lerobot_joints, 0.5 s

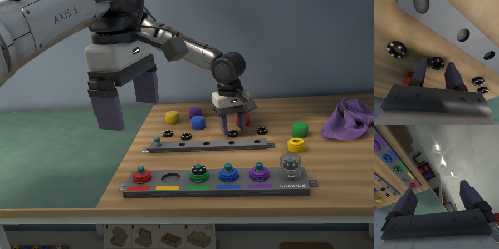R joints 79 11 -83 101 80 -97 89, 446 50 292, 0 0 -100, 0 -100 0, 94. L joints 21 63 -41 78 67 -69 -46, 429 550 28, 0 0 -100, -80 -60 0, 42. Torso joints 461. Base. Camera 772 -411 500, -41 82 -41, 91 40 -11
{"right_j1.pos": 78.8, "right_j2.pos": 10.7, "right_j3.pos": -82.6, "right_j4.pos": 100.6, "right_j5.pos": 80.1, "right_j6.pos": -97.2, "right_j7.pos": 88.6, "right_grip.pos": 100, "left_j1.pos": 20.6, "left_j2.pos": 62.8, "left_j3.pos": -41.0, "left_j4.pos": 78.4, "left_j5.pos": 67.0, "left_j6.pos": -68.8, "left_j7.pos": -45.7, "left_grip.pos": 45, "t1.pos": 460.6, "forward.pos": 0.0, "left.pos": 0.0, "turn_left.pos": 0.0}

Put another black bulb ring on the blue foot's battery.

{"right_j1.pos": 78.8, "right_j2.pos": 10.7, "right_j3.pos": -82.6, "right_j4.pos": 100.6, "right_j5.pos": 80.1, "right_j6.pos": -97.2, "right_j7.pos": 88.6, "right_grip.pos": 100, "left_j1.pos": 20.5, "left_j2.pos": 61.4, "left_j3.pos": -41.4, "left_j4.pos": 76.6, "left_j5.pos": 66.4, "left_j6.pos": -67.8, "left_j7.pos": -46.4, "left_grip.pos": 45, "t1.pos": 460.5, "forward.pos": 0.0, "left.pos": 0.0, "turn_left.pos": 0.0}
